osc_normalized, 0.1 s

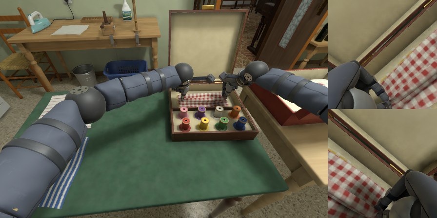R 700 -271 849, 0 0 -100, 99 11 0, 0, tips 8 42 125, 18 49 125, 6 45 63, -10 43 56, -22 42 51. L 682 -66 849, 1 0 -100, -100 6 -1, 0, tips 15 -39 123, 17 -53 124, 7 -45 63, -10 -43 56, -22 -42 51. Base. Head 2 45. Camera 132 3 1319, 71 2 -71, 3 -100 0

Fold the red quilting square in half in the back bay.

[0.041, 0.003, 0.052, 0.001, -0.036, 0.000, 1.00, 0.000, 0.000, 0.000, 0.000, 0.000, 0.000, 0.000, 0.000, 0.000, 0.000, 0.000, 0.000, 0.000, 0.000, 0.000, 0.036, 0.003, 0.051, -0.012, -0.045, -0.001, 1.00, 0.000, 0.000, 0.000, 0.000, 0.000, 0.000, 0.000, 0.000, 0.000, 0.000, 0.000, 0.000, 0.000, 0.000, 0.000, 0.000, 0.000, 0.000, 0.000, 0.000]
